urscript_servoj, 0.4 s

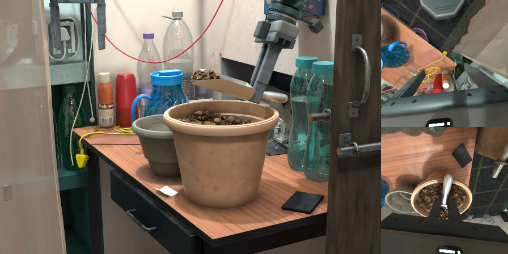R joints 40 83 -55 80 102 -94 -125, 382 -653 220, -30 28 -91, -86 -50 13, 17. L joints 77 -1 -74 61 71 -97 60, 689 -77 277, 0 0 -100, 0 100 0, 128. Torso joints 781. Camera -933 -936 514, 92 30 -26, 31 -95 -1
servoj([0.6979, 1.4525, -0.9524, 1.3937, 1.7746, -1.6408, -2.1796]) # right
rq_move(220) # right
servoj([1.3405, -0.0206, -1.2977, 1.0725, 1.2325, -1.6957, 1.0405]) # left
rq_move(0) # left
set_torso([0.781])

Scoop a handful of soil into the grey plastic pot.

servoj([0.6883, 1.4712, -0.9412, 1.4461, 1.7747, -1.5338, -1.8953]) # right
rq_move(255) # right
